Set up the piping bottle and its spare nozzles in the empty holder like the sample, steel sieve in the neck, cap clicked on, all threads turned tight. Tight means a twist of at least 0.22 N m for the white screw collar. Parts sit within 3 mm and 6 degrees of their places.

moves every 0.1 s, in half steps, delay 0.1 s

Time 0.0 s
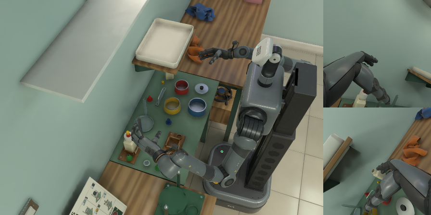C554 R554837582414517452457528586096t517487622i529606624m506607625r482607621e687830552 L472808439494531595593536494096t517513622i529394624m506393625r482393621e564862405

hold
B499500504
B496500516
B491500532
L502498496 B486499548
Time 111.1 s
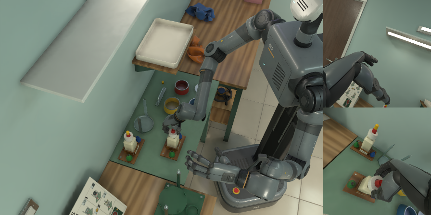C554 R502855464519598489414522547040t512518623i526575625m506576624r486543556e558781536 L527741374451531582586536538096t517513622i529394624m506393625r482393621e625794387

R504494504t500499500i500502500m500501500
R502486502t501499500i500502500m500502500e492494502
R498478502t501498500i500502500m500503500
R496470504t503492500i501508500m500508500r500499504
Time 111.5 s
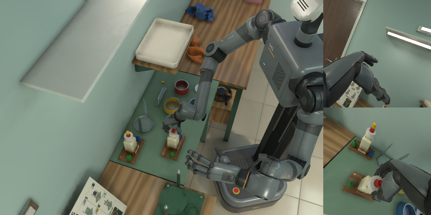C554 R502852465519597488416522549045t511516623i526577625m506578625r486543556e557780537 L528741375451531582586536537096t517513622i529394624m506393625r482393621e625794387

R499468510500502500500t504491500i501510500m500509500r500497506
R508478530500506504500t504494500i501507500m500506500r500497507
R517494553498510506500i500502500m500501500r500499505
R513508561498510506500t502500500r500500504
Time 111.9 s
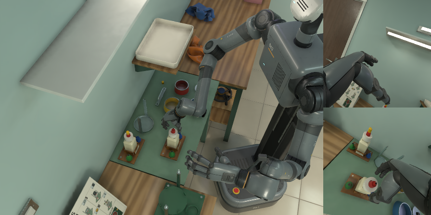C554 R503847470517598487417521552062t515508623i527586625m506586625r487540563e558780545 L527741374451531582586536538096t517513622i529394624m506393625r482393621e625794387

R501512554498508506500r500500503e514500545
R496512538498506506500r500500502
R497510524498506504500
R497504510
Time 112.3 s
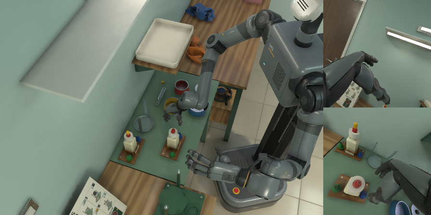C554 R503850480512598484419519556061t517508623i527586625m506585625r487540566e561780552 L528741375451531582585536537096t517513622i529394623m506393625r482393621e625794387

hold
hold
hold
hold
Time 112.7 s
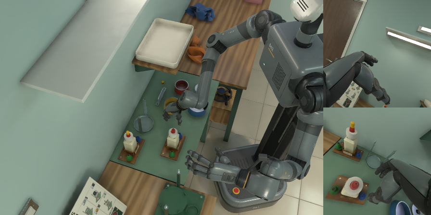C554 R503850480511598484420518557061t517508623i527586625m506585625r487540566e561780552 L528741374451531582585536538096t517513622i529394624m506393625r482393621e625794387

Rt500498501i500503501m500495499
Rt500492501i501509501m500482490
R500500500t500485500i501514500m500463471
Rt500483498i501514498m500465457
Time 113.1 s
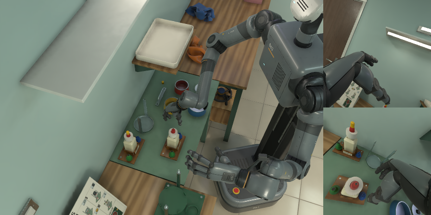C554 R503850480511598484420518557063t517500624i528595626m506564613r487540566e561780552 L528741374451531582585536538096t517513622i529394624m506393625r482393621e625794387

Rt500487498i501510498m500479463
Rm500494479
Rm500499492
hold
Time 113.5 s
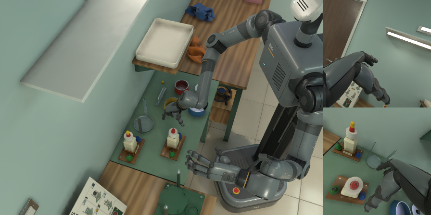C554 R503850480511598484420518557070t517487622i529605624m506544576r487540566e561780552 L528741374451531582585536538096t517513622i529394624m506393625r482393621e625794387

hold
hold
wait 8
R501506524500504502500t500505502i499497501
R503514550498510506500t500513502i499489501
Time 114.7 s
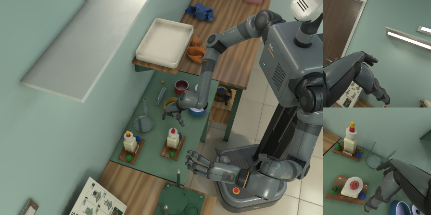C554 R503850482510598484420518558070t517488622i529604624m506544575r487540566e562780554 L528741374451531582585536538096t517513622i529394624m506393625r482393621e625794387

R504522576495514510500t500518502i498484501
R505526596495516512500e539494566
R507530604495516512500t500510500i499489500e541488568
R507530604495516512500t500510499i499488500e543488564
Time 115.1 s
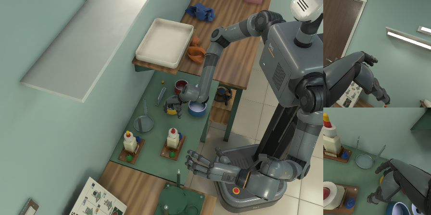C554 R503856502500598480426514566043t517506624i527588625m506544575r487540566e570779567 L528741375451531582585536537096t517513622i529394624m506393625r482393621e625794387

R507530604497516512500t500512500i499488500e545488558
R504530606497516512500t500511500i499489500e545484554
R505530604495514512500t500502500i500497500e542482548
R504530606495514512500t501513498i499486497m500500498r500500498e540484544
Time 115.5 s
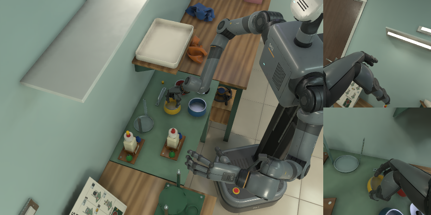C554 R504862524490597478433510574025t517517624i526574625m506544575r487540566e579776579 L528741374451531582585536538096t517513622i529394624m506393625r482393621e625794387

R500528606495516512500t500499500i500498500m500501500r500500501e538484538
R498526606495516510500t500500499i500498500m500500501r500500501e534486530
R496526606497514510500t500497500i501505501m500500501r500500501e531486526
R494524606497514510500e527488521
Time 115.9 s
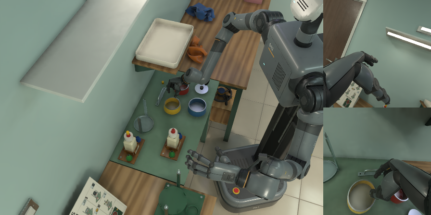C554 R503867544481595476440508580021t517519623i526570625m506544575r487540567e585774585 L528741375451531582585536537096t517513622i529394624m506393625r482393621e625794387

R494522608495516510500e523488519
R492518608493516510500e521488515
R492516606496514508500e517492511
R491516602496514506500
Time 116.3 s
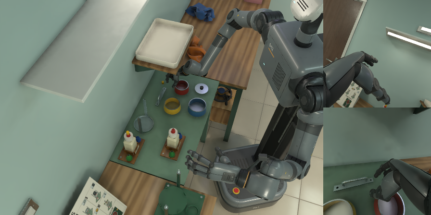C554 R501872568471593476449507586022t517519623i526573625m506544575r487540567e590771589 L528741374451531582585536538096t517513622i529394624m506393625r482393621e625794387

R487516587496514506500e516514497
R484516567496512506500e513522489
R488520543498508504500
R487518521500506502500
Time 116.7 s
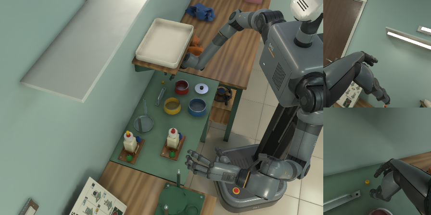C554 R498875585466591475457508590022t517519623i526573625m506544575r487540567e593773589 L528741375451531582585536538096t517513622i529394624m506393625r482393621e625794387

R492512506
R496504500
hold
hold
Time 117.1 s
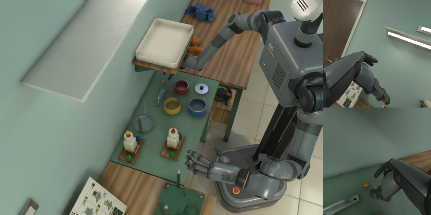C554 R497878586465591476458508591022t517519623i526573625m506544575r487540567e592776586 L528741374451531582585536538096t517513622i529394624m506393625r482393621e625794387

hold
R484514497t500504500i500496500
R468530492
R466540490t500502500i500498500
R476544491t501514498i499487497m500500498r500500498
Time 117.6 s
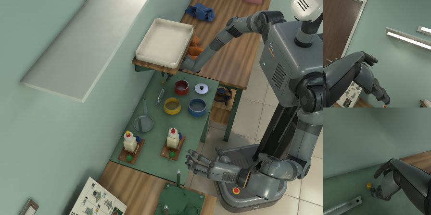C554 R492883585465590476458508590017t517523623i526569625m506544575r487540567e588781580 L528741374451531581585536538096t517513622i529394623m506393625r482393621e625794387

R488536493t500501500i500498500m500500499r500501500
R496524494t500511498i499488497m500500498r500500499
R498510498t499495501i500506501m500500501r500500501
R500504498
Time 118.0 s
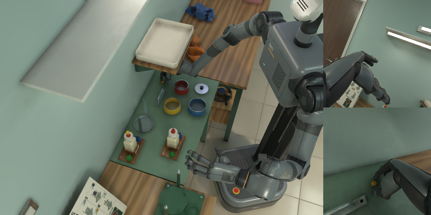C554 R490889584465591476458508590005t517530622i525561623m506544573r487540566e585785573 L528741374451531582585536538096t517513622i529394624m506393625r482393621e625794387

R500502502t500493502i501508502
Rt500497501e506508494
hold
hold
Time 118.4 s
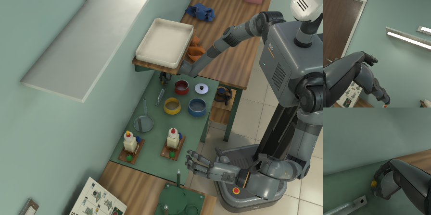C554 R490889584465591476458508591016t517524624i526569625m506544575r487540567e585786572 L527741374451531582586536538096t517513622i529394624m506393625r482393621e625794387

hold
hold
R500498498t500505500i500497500
R502498496t500507500i499492500
Ri499489500
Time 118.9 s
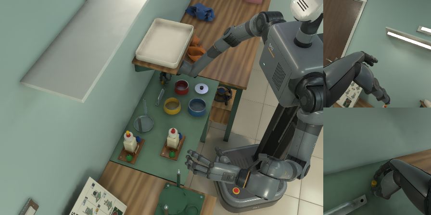C554 R490889584465591476458508591013t517526624i525567625m506544575r487540567e585786572 L528741374451531582585536538096t517513622i529394624m506393625r482393621e625794387

Rt500506500i500494500
Rt500505500i500496500
R500498498t500503499i500497499
R500484496500498500500t501506498i500492497m500500498r500500498
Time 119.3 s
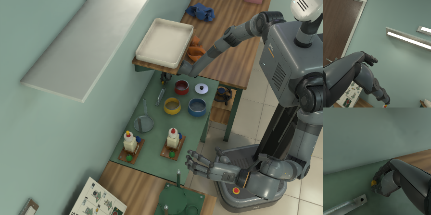C554 R490889583465591476458508591003t517532624i525560626m506544575r487540567e586786573 L528741374451531582585536538096t517513622i529394624m506393625r482393621e625794387

R503470490500496500500t501509497i499488496m500500497r500500497
R510454470500492502500i499490496
R515446447500486502500t502510497i499490496m500500497r500500497
R520448425500482502500m500500497r500500497e524470539
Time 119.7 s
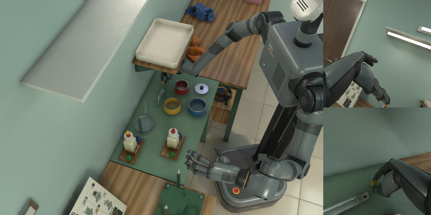C554 R492880577466590474453507588002t516532623i524558624m506544571r487540563e591781581 L528741375451531582586536538096t517513622i529394624m506393625r482393621e625794387

R521454411500478502500t503510497m500500497e517476529
R519460403500478502500i499490497m500500497r500500497e511484519
R515462401500478502500e505490512
R513462401500478500500m500500497r500501497e500494506
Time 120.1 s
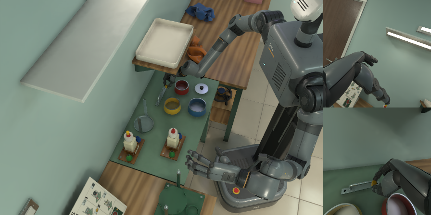C554 R496870556469590469439506579002t516533623i525558625m506544568r487540560e593777585 L528741374451531582585536538096t517513622i529394624m506393625r482393621e625794387

R513462403500480500500e494496502
R509462400500480500500m500500497r500501498e488498497
R507462402500480500500e482500493
R505460402498480498500e480502491
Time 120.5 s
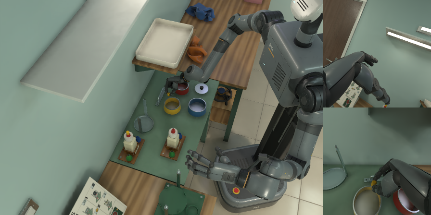C554 R499862535474590466428506569002t516533623i525558625m506544565r487542557e591777585 L528741374451531582585536538096t517513622i529394624m506393625r482393621e625794387

R503460400498480498500m500501499r500501499e477504487
R505460400500480498500e473504485
R505458402500478500500e471506480
R505458402498478500500e471506478
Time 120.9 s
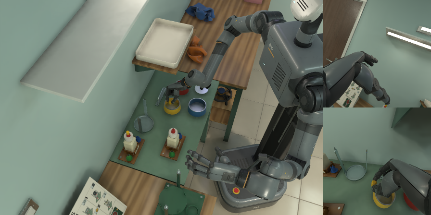C554 R500853513480590462418506557002t516533623i525558625m506545564r486543556e586778582 L528741374451531582585536538096t517513622i529394624m506393625r482393621e625794387

R505458402498480498500e467508474
R507458404500480498500e466508470
R507458404500478498500e464506468
R507458404500478500500e462506464
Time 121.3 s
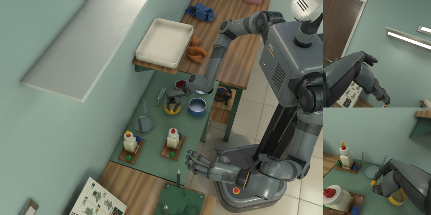C554 R502844492488590459410508544002t516533623i525558625m506545564r486543556e578780575 L528741374451531581585536538096t517513622i529394623m506393625r482393621e625794387

R505462408500478500500e462506462
R504468418500480498500e466504462
R504476432500484500500e472504466
R504492454500488500500e481502477
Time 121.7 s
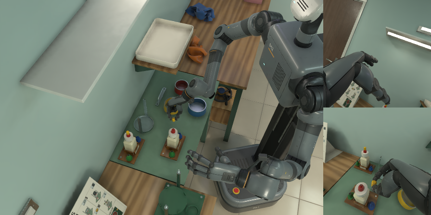C554 R503837474494590458405508531002t516533623i525558625m506545564r486543556e571781567 L528741374451531581585536538096t517513622i529394624m506393625r482393621e625794387

R503502472498490500500
R501504488
R500504498500500500500
R500502500
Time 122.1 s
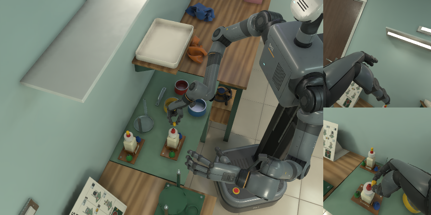C554 R504838470496590457404508527002t516533623i525558625m506545564r486543556e570781565 L528741374451531582585536538096t517513622i529394624m506393625r482393621e625794387

hold
hold
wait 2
R497506490500500504500
R495512480498500508500t504509498i499489496
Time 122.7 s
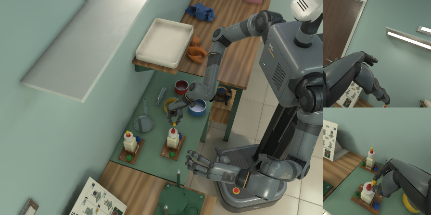C554 R504838470495590457404508527002t516533623i525558625m506545564r486543556e570781565 L528741374451531582585536538096t517513622i529394624m506393625r482393621e625794387

R495514482498500508500
R497516490
R498514498500500502500
R500510500
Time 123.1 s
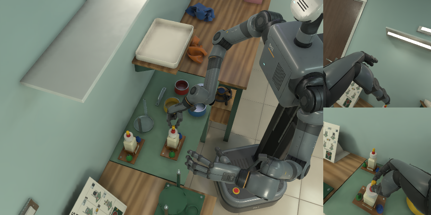C554 R502842467491590457404504527003t517532624i524558625m506545564r486543556e571784561 L528741374451531582585536538096t517513622i529394624m506393625r482393621e625794387

hold
R500502500
hold
hold
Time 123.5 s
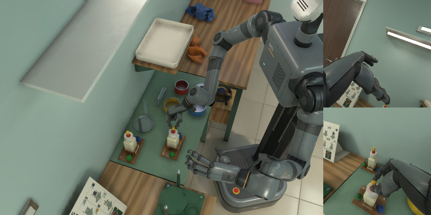C554 R502843467491590456404504527003t518532624i524558625m506545564r486543556e571784561 L528741374451531582585536538096t517513622i529394624m506393625r482393621e625794387

hold
hold
R500504500
R500510500t501510497
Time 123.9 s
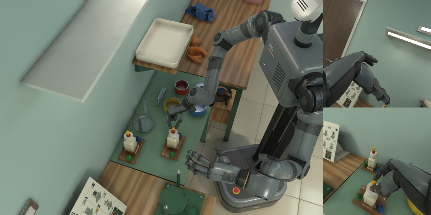C554 R502843467491590456404503527003t518532624i524558625m506545564r486543556e571784561 L528741374451531582585536538096t517513622i529394624m506393625r482393621e625794387

hold
R500504500
hold
hold
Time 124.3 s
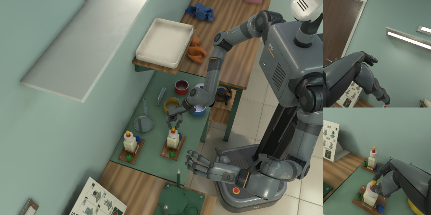C554 R502844467491590456404503527002t517532623i524558625m506545564r486543556e571785561 L528741374451531582585536538096t517513622i529394624m506393625r482393621e625794387

hold
Rt500495500i500502500m500500502
hold
Rt500495500m500500502
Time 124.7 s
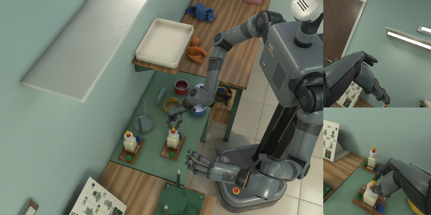C554 R502844467491590456404504527006t516529623i525559625m506545565r486543556e571785561 L528741374451531582585536538096t517513622i529394624m506393625r482393621e625794387

Rt499494500i500502500m500500502
Rt499497500i500502500m500500502
Rt500499500i500502500m500500502
Ri500502500m500500502
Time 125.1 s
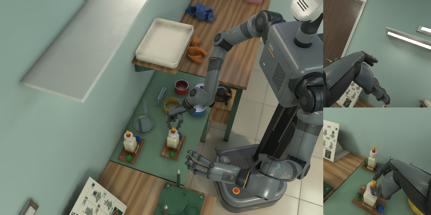C554 R502844467491590456404504527012t516525623i525561625m506545567r486543556e571785561 L528741374451531582585536538096t517513622i529394624m506393625r482393621e625794387

Ri500502500m500500503
Ri500502500
Ri500502500m500500503
Ri500502500m500500503
Ri500502500
Ri500504500m500502508
R500496500506500500500
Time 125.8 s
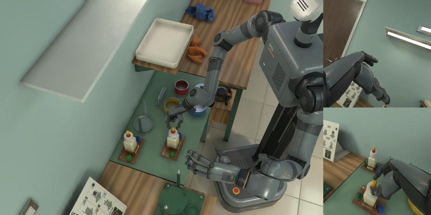C554 R502844467491590456404503527013t516525623i525565625m506545572r486543556e571785561 L528741374451531582585536538096t517513622i529394624m506393625r482393621e625794387

R500490498514500497500i500502500m500501507
R500484496520500495500m500499505
R500484496522498495500m500499504
R500486494524498495500m500499504e469486476
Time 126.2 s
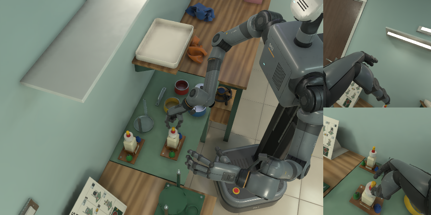C554 R502843467493593464404503527015t516525623i525568625m506546581r486543556e569784558 L528741375451531582585536538096t517513622i529394624m506393625r482393621e625794387

R500488492524500495500m500499504
R500490494522500495500m500499504
R502494492522500495500m500499504
R500494492522500495500m500499504
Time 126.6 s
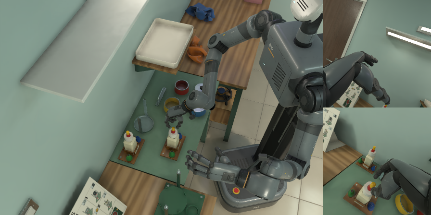C554 R503840466496598481404501527014t516525623i525568625m506544586r486543556e563782552 L528741374451531582585536538096t517513622i529394624m506393625r482393621e625794387

R501494490522500495500m500499504
R502496494518500497500m500499504
R502496496512500497500m500500505
R500498498506500498500m500500505
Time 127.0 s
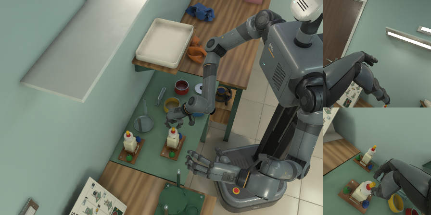C554 R503839465499600497404500527014t516525623i525568625m506543592r486543556e559781544 L528741374451531582585536538096t517513622i529394624m506393625r482393621e625794387

Rm500500505
Rm500500505
Rm500500505
Rm500501505
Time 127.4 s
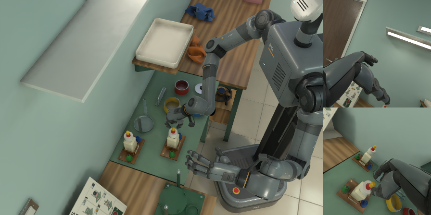C554 R503839465500600499404500527014t516525623i525568625m506543599r486543556e559781544 L528741374451531582585536538096t517513622i529394624m506393625r482393621e625794387

Rm500501505
Rm500501505
Rm500501505
Rt501507500i499494500m500499503
Rt503519498i499487497m500500504
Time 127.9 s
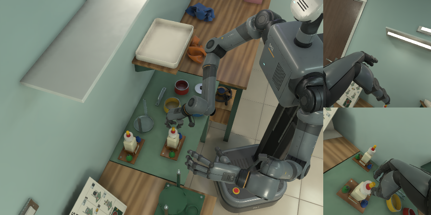C554 R503839465500600499404500527014t516525623i525568625m506545607r486543556e559781544 L528741374451531582585536538096t517513622i529394624m506393625r482393621e625794387

Rt503520498i499487497m500501504
Ri499487496m500502504
Ri499489496m500502504
Rm500502504
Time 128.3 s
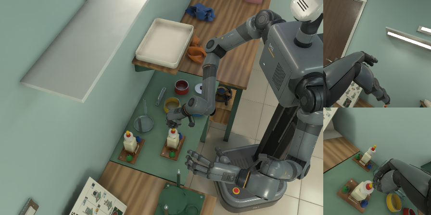C554 R503839465500600499404500527000t519542623i524554622m506546613r486543556e559781544 L528741374451531582585536538096t517513622i529394624m506393625r482393621e625794387

Rm500502504
Rt501504498m500502504
Rm500503504
Rm500503504
Rm500503504
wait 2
R500502500
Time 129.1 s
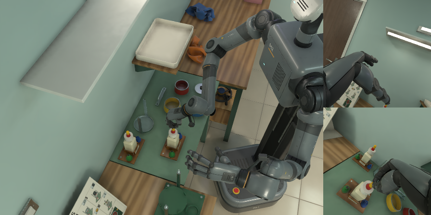C554 R503839465500600499404500527000t519541622i524552622m506551621r486543556e559781544 L528741374451531582585536538096t517513622i529394624m506393625r482393621e625794387

hold
R500506498
R500508500
R500514500
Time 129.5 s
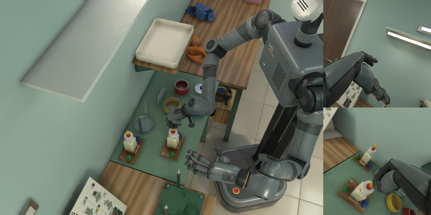C554 R503840465500600499404500527000t519541622i524552622m506551621r486543556e559781543 L528741374451531582585536538096t517513622i529394624m506393625r482393621e625794387

R502518500
R506528502i499494497
R508536502
R506536502i500497499
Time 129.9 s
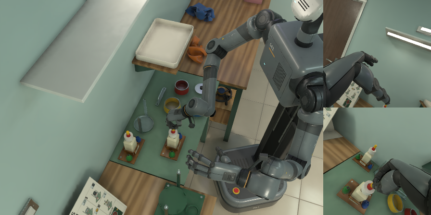C554 R503841464498600498404499527000t518539623i524549619m506550621r486543556e560782543 L528740375451531582585536538096t517513622i529394624m506393625r482393621e625794387

Ri500498500
Rm500504503
Rm500507504
R502532504m500509505
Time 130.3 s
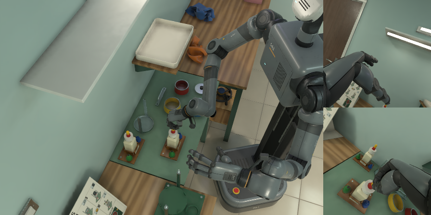C554 R503841464498600498404499527000t518538623i524547618m506548620r486543556e560782543 L529740375451531582585536538096t517513622i529394624m506393625r482393621e625794387

R502538504m500512506
R502544504m500513506e502502496
R504548504m500514507
R504550506m500514507
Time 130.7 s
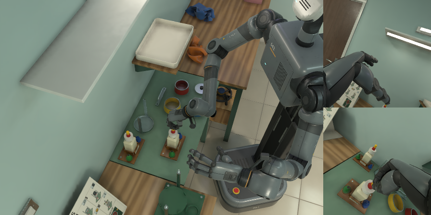C554 R504841464497600498404498527000t518538623i524548618m506549620r486543556e559781543 L529740375451531581585536537096t517513622i529394624m506393625r482393621e625794387

hold
R490506497500500498500
Ri500500501
Rm500511504
